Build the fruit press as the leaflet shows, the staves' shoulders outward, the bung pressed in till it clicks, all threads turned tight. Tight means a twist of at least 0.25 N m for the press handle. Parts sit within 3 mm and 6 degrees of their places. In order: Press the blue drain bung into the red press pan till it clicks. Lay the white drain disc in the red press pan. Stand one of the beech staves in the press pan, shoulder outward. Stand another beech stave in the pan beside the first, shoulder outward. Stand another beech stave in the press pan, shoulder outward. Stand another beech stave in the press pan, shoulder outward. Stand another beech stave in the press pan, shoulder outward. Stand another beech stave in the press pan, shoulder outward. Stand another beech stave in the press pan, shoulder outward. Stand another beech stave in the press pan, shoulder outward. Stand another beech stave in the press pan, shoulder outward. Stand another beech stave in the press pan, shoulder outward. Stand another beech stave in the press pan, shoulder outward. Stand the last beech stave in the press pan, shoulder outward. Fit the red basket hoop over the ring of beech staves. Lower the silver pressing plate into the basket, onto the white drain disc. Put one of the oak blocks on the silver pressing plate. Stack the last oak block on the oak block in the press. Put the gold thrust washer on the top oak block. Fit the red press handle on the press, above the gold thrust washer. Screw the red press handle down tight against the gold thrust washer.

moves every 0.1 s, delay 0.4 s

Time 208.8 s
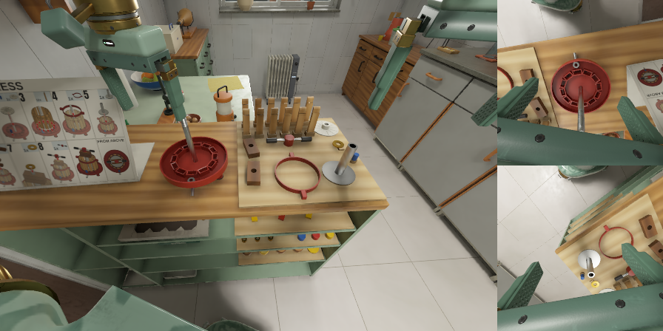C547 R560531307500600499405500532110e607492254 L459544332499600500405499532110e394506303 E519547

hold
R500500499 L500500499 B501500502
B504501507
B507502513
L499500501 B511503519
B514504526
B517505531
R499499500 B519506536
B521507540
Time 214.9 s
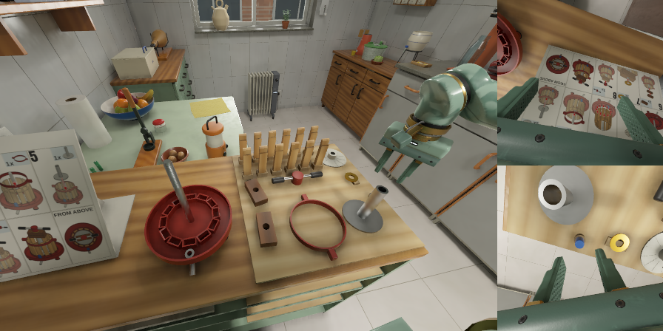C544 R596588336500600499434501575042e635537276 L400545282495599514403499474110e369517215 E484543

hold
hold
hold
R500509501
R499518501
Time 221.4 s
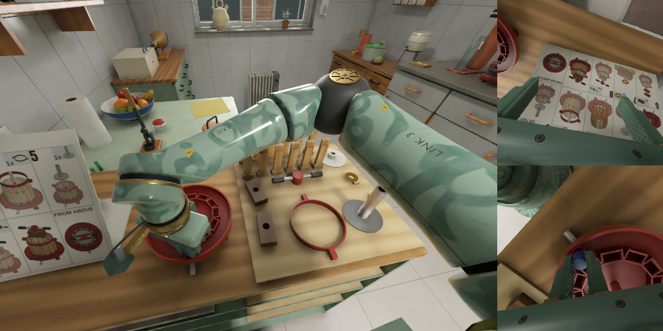C544 R471599293500600500405500532017e537529321 L398545281495599516403499474110e369519213 E484543

R501499500
R501497500
hold
hold
R501499500
hold
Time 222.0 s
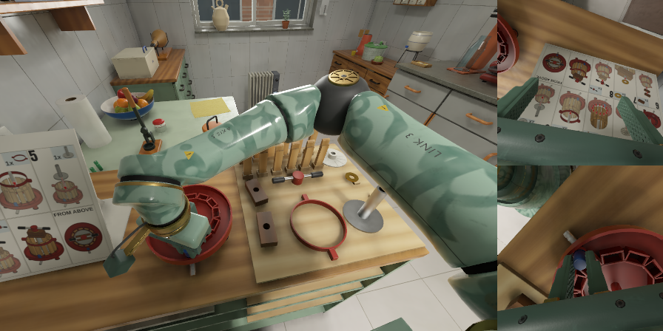C544 R472599293500600499405500532017e537529321 L398545281495599516403499474110e369519213 E484543

hold
hold
R501500500500500500500
hold
hold
hold
R500500500500500500515
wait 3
R501497499
R501488499501500499500
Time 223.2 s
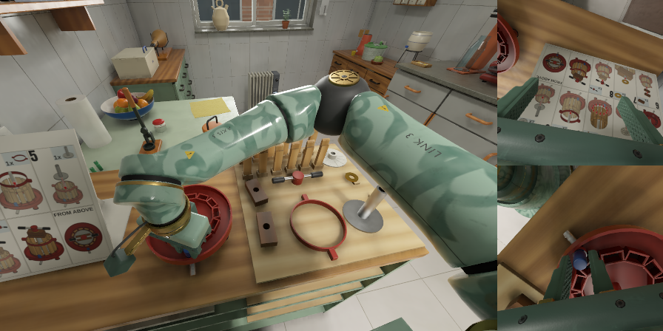C544 R471599293500600499405500532032e537529321 L398545281495599516403499474110e369519213 E484543

R503480499
R512481499499503500500
R525485500497506501503
R541488502495509502500
R553490504493513502504
R559492507492516503500
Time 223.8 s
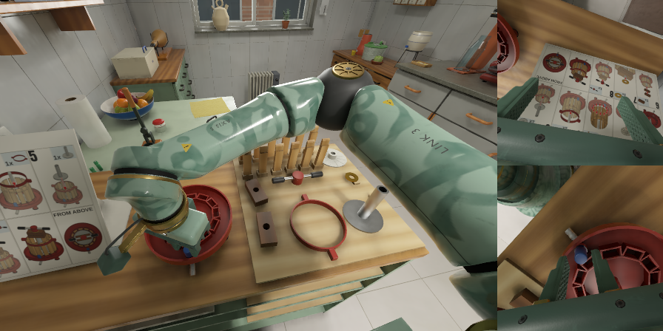C544 R472594293500600500405500532032e538526321 L398545281495599516403499474110e369519213 E484543

R560494511492518504500
R559496515491520506500
R558497519491521507505
R557498523491522507500
R554498527492522508500
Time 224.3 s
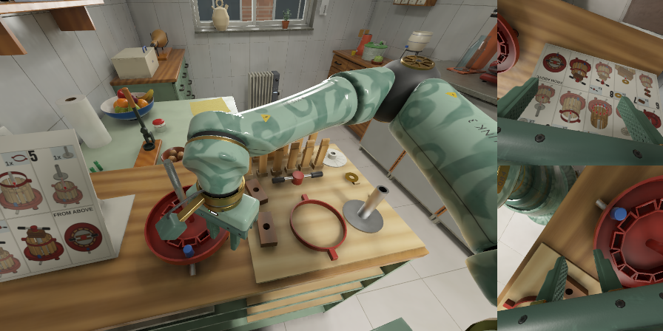C544 R495588295495599491414500550037e566526324 L398545281495599516403499474110e369519213 E484543

R552499530492523509500
R550499534493524510505
R548500539495524510500
R545501542496523511503
R542502546497523511500
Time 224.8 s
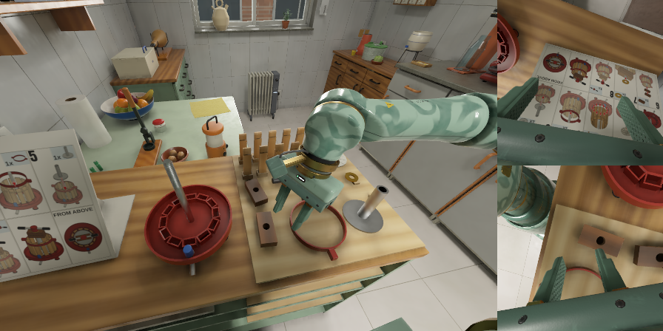C544 R526586306474595481440500580042e612534307 L398545281495599516403499474110e369519213 E484543

R541502549498522511500
R538503551499521511500
R535504554500521510504
R532505556501520509500
R529505557502518509500
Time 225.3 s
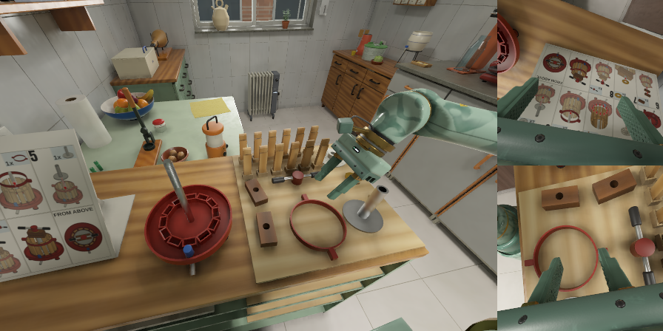C544 R552586328448584489481501598050e632538283 L398545281495599516403499474110e369519213 E484543

R525507557503516508500
R521509554503513506500e485504526
R515510546502509503500
R510510536501505501500
R506514526501502501500
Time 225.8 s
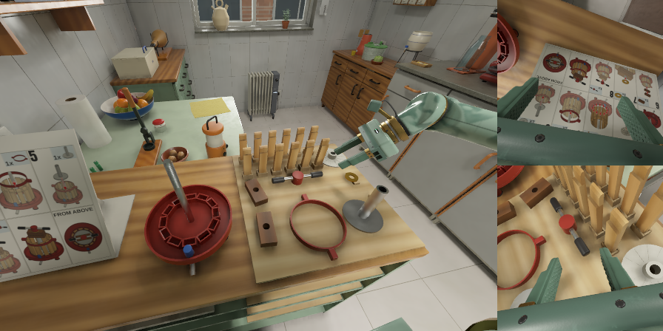C544 R571588358432572512519501598054e631540283 L398545281495599516403499474110e369519213 E484543

R503515518
R500513509
R499509502
R499505500
hold
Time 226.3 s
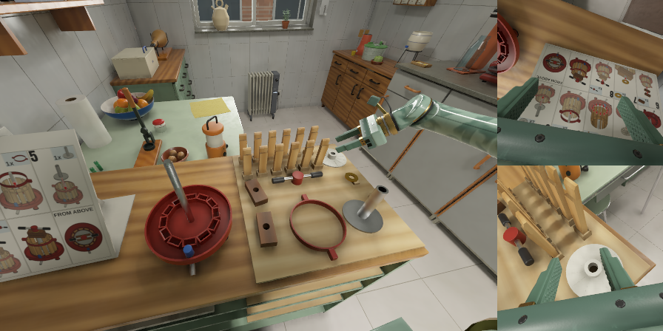C544 R580594381430567524533501595054e622544297 L398545281495599516403499474110e369519213 E484543

hold
hold
hold
R500499499
hold
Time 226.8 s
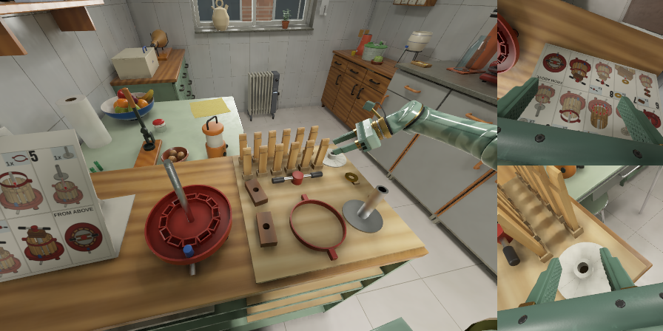C544 R580599383430567524533500594054e620546299 L398545281495599516403499474110e369519213 E484543

R500499499
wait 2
R500500500
R499506500
R499512499
R500515500500500499500
R501515500
R500511499
R500506499
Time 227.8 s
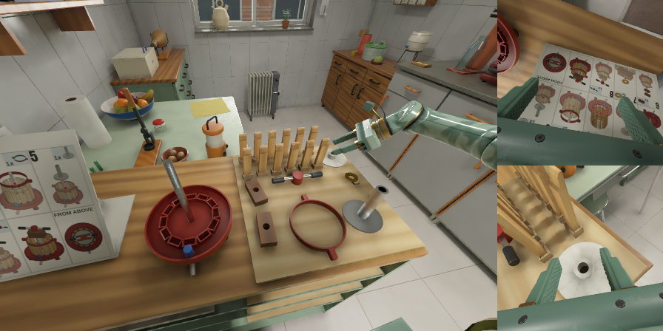C544 R579600383430567524533501595054e619546299 L398545281495599516403499474110e369519213 E484543

R500502500
hold
hold
R500500499500501500460
R500500499500500500460
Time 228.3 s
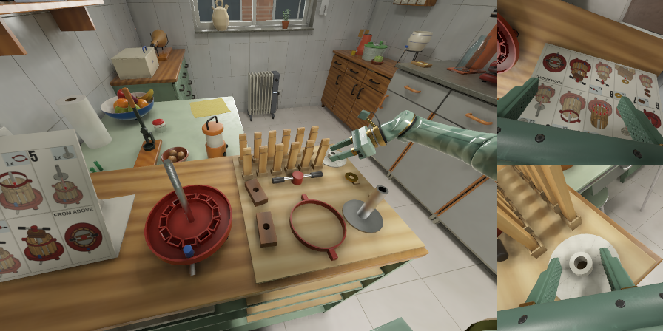C544 R579606383430568524533500595054e618549300 L398545281495599516403499474110e369519213 E484543

R500499500500500500460
R500499500500500500490
R500499500500500500490
R500499499500500500490
hold
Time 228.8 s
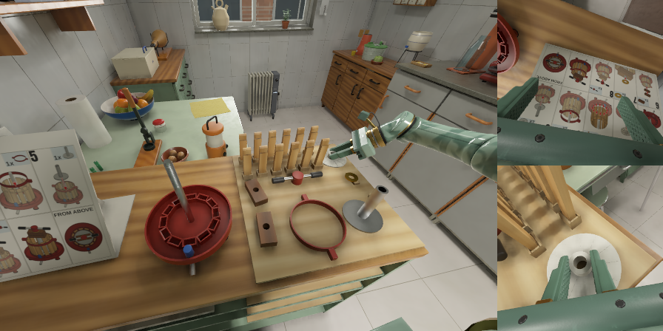C544 R579607383430568524533500594028e618549300 L398545281495599516403499474110e369519213 E484543

hold
R500500500
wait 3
R500489499
R500478500
R500466500
R500458499500499500500
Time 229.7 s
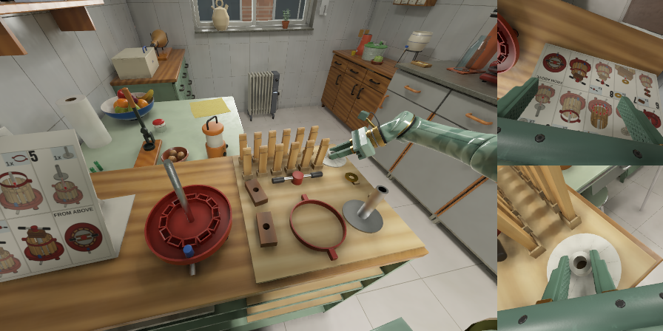C544 R579607383430568524533500594028e618549300 L398545281495599516403499474110e369519213 E484543

R498448497500497500500
R495441496500496501500
R493438495500495501500
R490438493500495500500e498477502
R485439491500494500500
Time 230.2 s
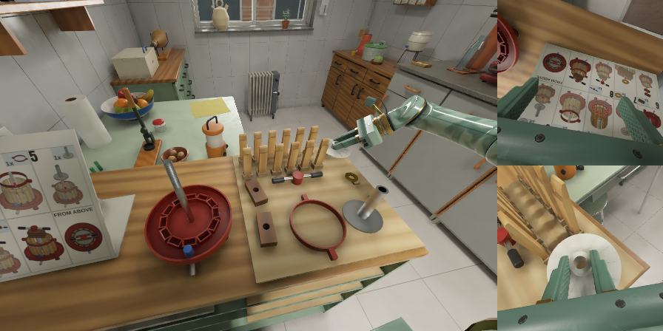C544 R579593383430568524533500594028e621544299 L398545281495599516403499474110e369519213 E484543

R481440488500494500500
R477443485500494500500
R472446483500493500500
R467450480500493501500
R461455476500493501500
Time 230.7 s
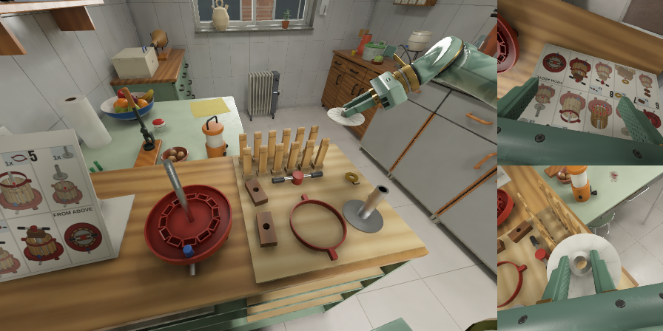C544 R575560380428567518524500597028e620532299 L398545281495599516403499474110e369519213 E484543

R457462473500494500500
R453469471500493500500
R451477469500493501500e491487505
R449483468499493501500
R447489467499493501500
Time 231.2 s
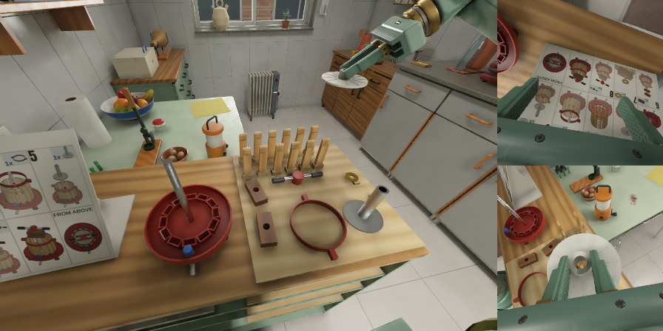C544 R558531370427567509512500599028e617523301 L398545281495599516403499474110e369519213 E484543

R446495467500493501500
R447501468500494501500
R447505468500494501500
R447509467500494501500
R447512467500494501500e478497513
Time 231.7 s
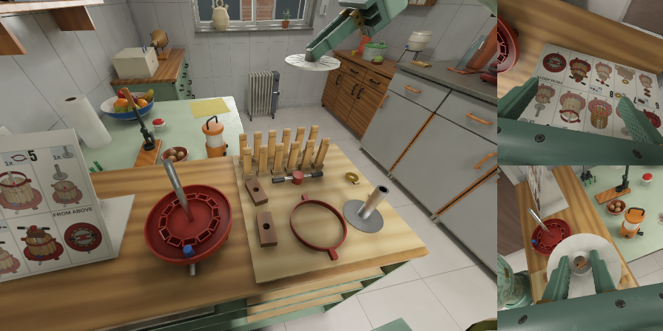C544 R530519353426568499500500600028e611517304 L398545281495599516403499474110e369519213 E484543

R448516469500494501500
R449519470500495501500
R450523470500496501500
R452525470500496501500
R455527473500497501500
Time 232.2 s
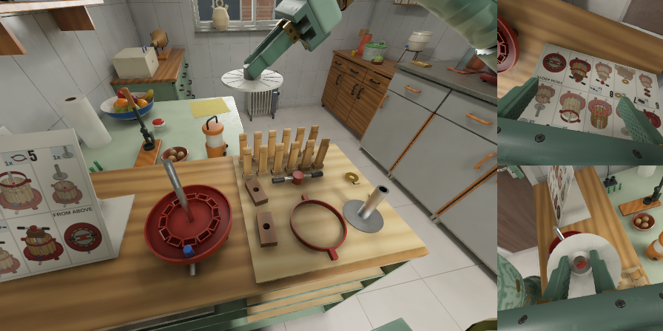C544 R500523335427568491488500599028e600515311 L398545281495599516403499474110e369519213 E484543

R461528477
R473526484
R485522491
R494516496
R499510499e500501500
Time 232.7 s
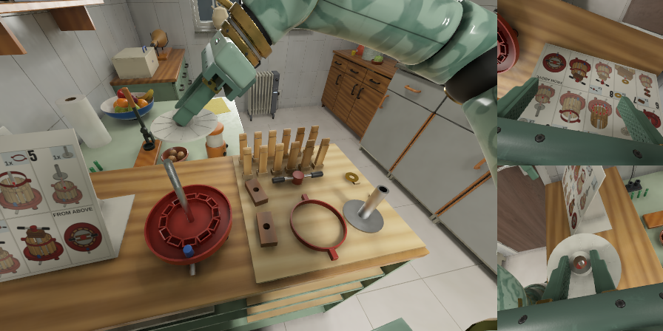C544 R473536319428567485480500598028e583516319 L398545281495599516403499474110e369519213 E484543

R500505500
hold
hold
hold
hold
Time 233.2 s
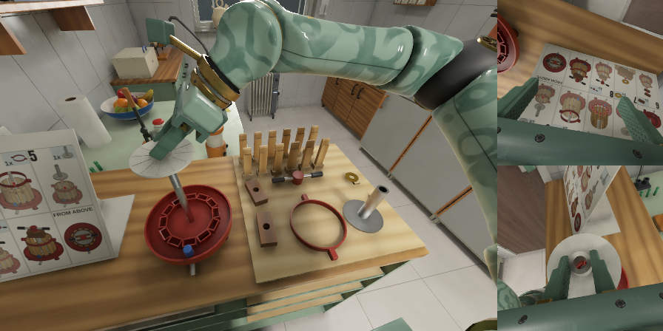C544 R465547314427567485480500598028e577519322 L398545281495599516403499474110e369519213 E484543

hold
R501501500
R501503501
R501505500500499499500
R501505499
R500505499500500500500
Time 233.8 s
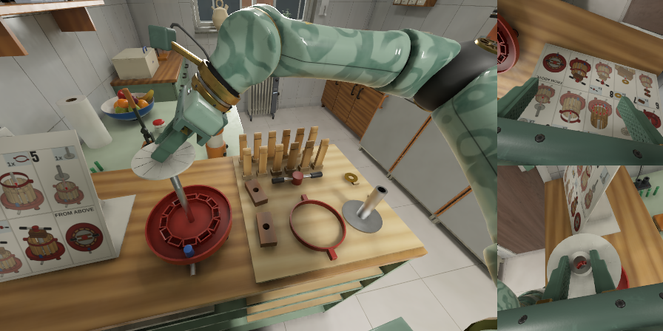C544 R465547315427567485480500598028e577520322 L398546281495599516403499474110e369519213 E484543

R500505500
R501505500
R501504499
hold
hold
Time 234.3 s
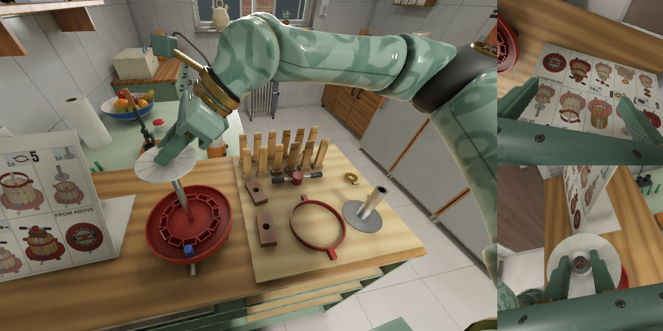C544 R465550315428567484479500598028e577521322 L398546281495599516403499474110e369519213 E484543

hold
R500510500
R500522500
R500531500
R500536500
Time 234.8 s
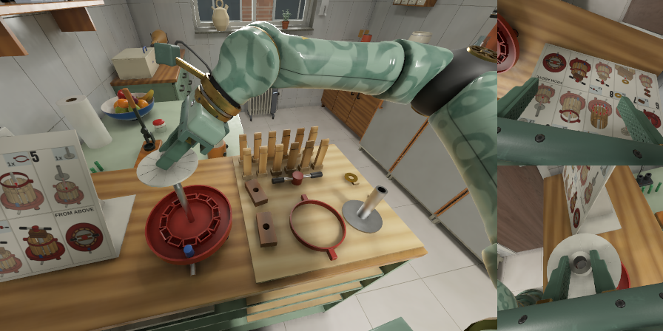C544 R465552315428567485479500598028e577522322 L398546281495599516403499474110e369519213 E484543

R500538499
R501539499
R501539500
R501539500500501500500e498517502
R500539500
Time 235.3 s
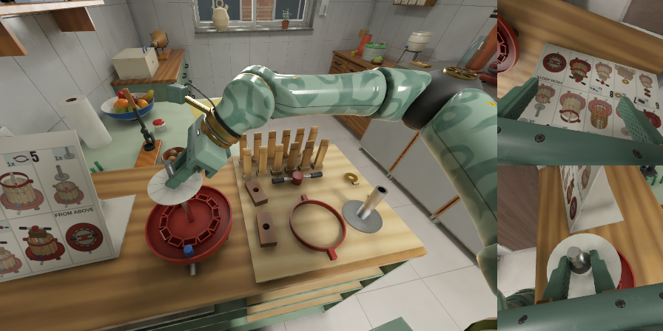C544 R465567315428567484479500598028e577529323 L398546281495599516403499474110e369519213 E484543

R500538500
R501533499
R501528499
R500519500
R500511500501500500519
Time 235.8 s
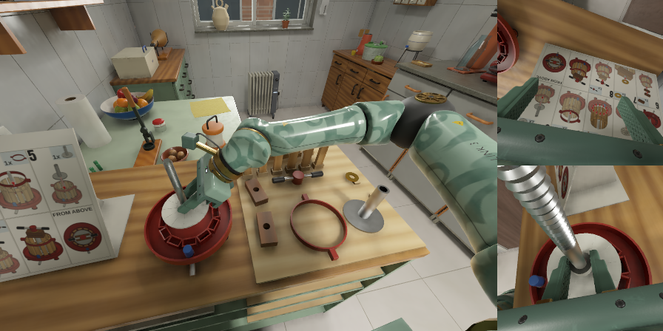C544 R465588314428567485480501598028e577538324 L398544281495599516403499474110e369519213 E484543

R501505499
hold
R500500500
hold
hold
